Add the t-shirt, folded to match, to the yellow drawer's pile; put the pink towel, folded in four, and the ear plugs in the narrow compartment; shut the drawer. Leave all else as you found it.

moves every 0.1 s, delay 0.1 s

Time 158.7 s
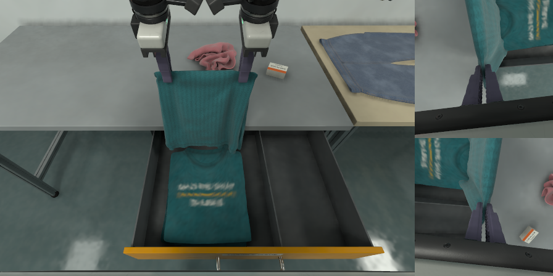C554 R526590360500599517499483599007e578517296 L476590360500598517500517402008e424515294 E500554

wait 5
R500501500 L500501499
R500503500 L500503500
R500506500 L499506500e500500500
R500509500 L499509501e501502501
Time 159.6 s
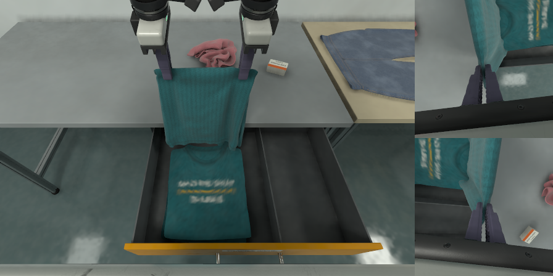C555 R526591361500599517499483599007e578517296 L476591360500598517501517402008e424515294 E500554

R500512501 L500511501e501503501
R500513501 L500514500
R500514499 L500514499
R500513496 L500512496
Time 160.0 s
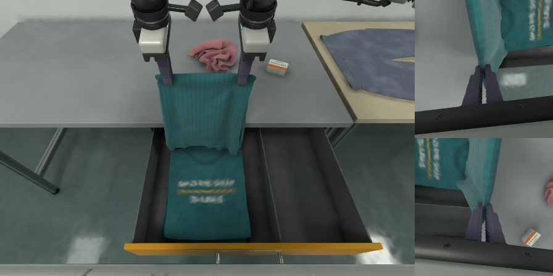C555 R526597361500599517499483599007e578520296 L476597360500598517500517402008e425517295 E500554

R501511493 L500511493
R501509490 L500509490
R500509487 L500509488
R500508486 L500508486
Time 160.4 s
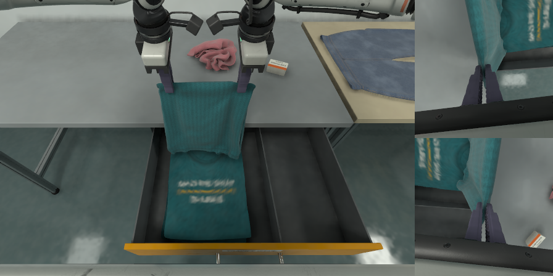C555 R526602357500599517499483599007e581521296 L476601357500598518500518402008e422518294 E500554

R500508485 L500508485
R500508484 L500508485
R500509484 L499510485e494496497
R501511484 L500511484e495498498
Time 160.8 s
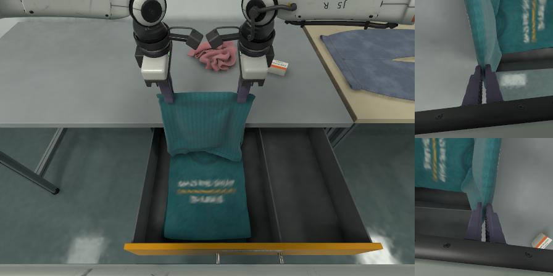C555 R526605351500599517499483599007e585521295 L476605350500598518500518402008e419517293 E500554

R500512483 L500511483e494500498
R500513483 L500513483
R500513483 L500513484
R500512484 L500512484
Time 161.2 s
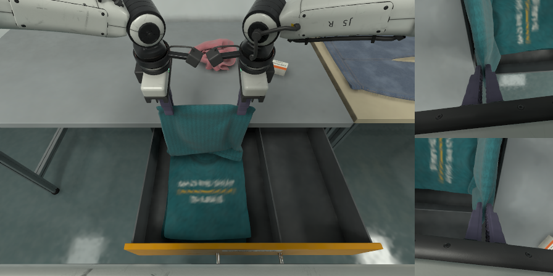C555 R526611343500599517499483599007e588522294 L476611343500598518501518402008e417518293 E500554

R500511486 L500511485
R501509489 L500509488
R501507491 L500507491
R500504495 L500504495
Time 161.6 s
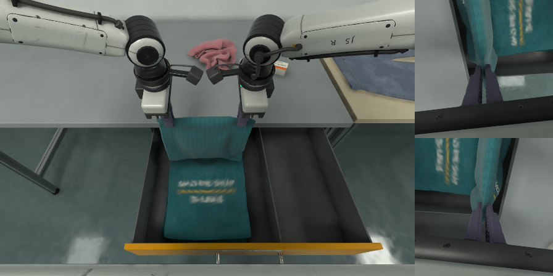C555 R527615338500599517499483599007e589523294 L476615337500598518501518402008e415519292 E500554

R500502498
R500500499
L500500500
hold
hold
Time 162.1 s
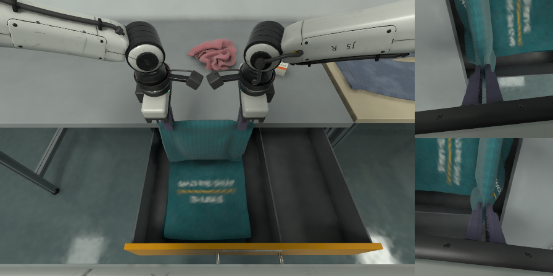C555 R527616337500599517499483599007e589523294 L476616336500598517500517402008e415519292 E500554

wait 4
L500500499
R500501499 L500501498
R500503496 L499502497
R500505494501500500500 L499504495
R500507491 L500507491
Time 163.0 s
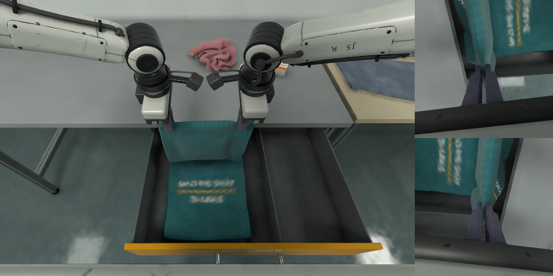C555 R526617336500599517499483599007e590523294 L476617335500598518501518402008e415519292 E500554

R500510488 L500510487
R500513484500499500500 L500513485e500500500
R500514482 L500515482501500500500
R501516481501500500500e501502500 L500515481
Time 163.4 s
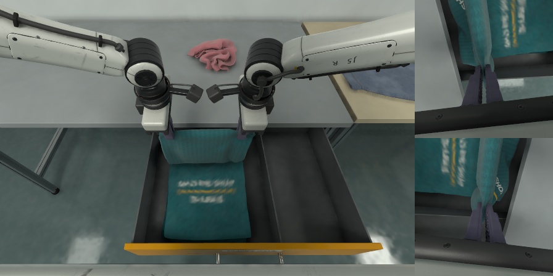C555 R526622330500598518499482598007e591525294 L476622330500598518500518402008e415520292 E500554

R501516480 L500516480
R500516480 L500517480501499500500
R500517480 L500517479
R500517480501499500500 L500516480
